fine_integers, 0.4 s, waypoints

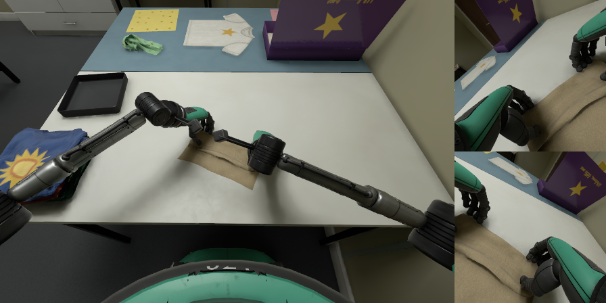R 427 -79 796, 5 10 -99, 93 -36 1, 35, tips 15 22 124, 21 72 126, 4 72 125, -13 71 122, -28 75 110. L 503 76 796, -6 -11 -99, -84 54 -1, 38, tips 15 -21 124, 21 -73 125, 5 -76 125, -13 -72 122, -28 -75 110. Base. Head 0 51. Camera 121 0 1298, 54 0 -84, 0 -100 0
42705,-7851,79557,-25386,-17447,-1562,3520,1530,2210,12419,2123,7211,12560,417,7249,12484,-1276,7149,12164,-2781,7472,10967,50289,7620,79560,14552,-26630,1102,3843,1525,-2101,12394,2120,-7300,12528,454,-7587,12495,-1251,-7172,12152,-2769,-7476,10962,0,0,0,6,8918

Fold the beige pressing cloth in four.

42122,-7611,79309,-25381,-17452,-1532,7920,1555,-353,12184,2122,8392,12552,414,9735,12263,-1277,8470,12170,-2776,8663,10955,49722,8045,79278,14543,-26608,1069,7486,1557,431,12207,2119,-8446,12521,384,-8525,12515,-1248,-8553,12171,-2708,-8714,10964,2,10,0,6,8908
